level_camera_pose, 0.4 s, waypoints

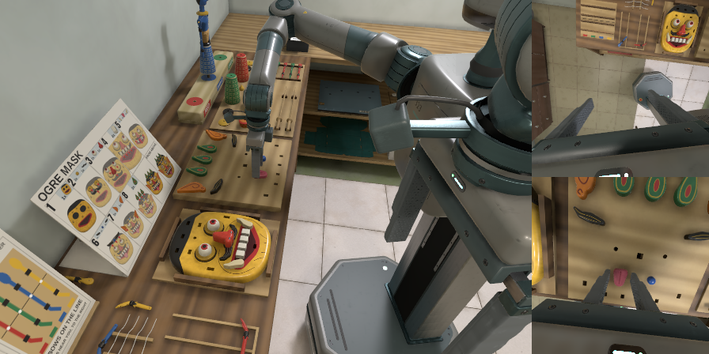R -12 765 861, 0 100 0, 15 0 99, 48. L 168 327 189, 0 100 0, -11 0 99, 128. Base. Camera 795, 1 68 73, 100 -2 0
R497691465500600500515500599048 L542582297500600500489500599128 B500500500

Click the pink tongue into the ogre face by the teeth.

R497695465500600500516500599041
